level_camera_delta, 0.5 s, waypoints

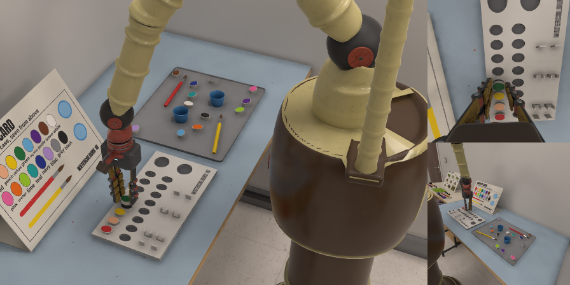R -227 1230 1220, 0 100 0, 91 0 -41, 30. Base. Camera 1284, 0 65 76, 100 -1 0

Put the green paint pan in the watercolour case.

R499514500500500500496 B500499500
